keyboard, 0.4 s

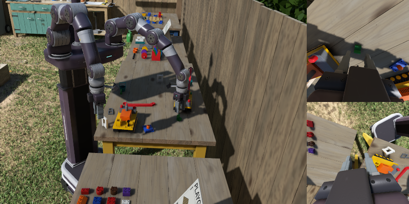R -240 672 1151, 0 100 1, -46 -1 89, 41. L 193 798 1455, 0 100 0, -69 0 -73, 44. Base. Camera 1677, 2 46 89, 100 -4 0

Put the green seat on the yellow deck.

L> f32
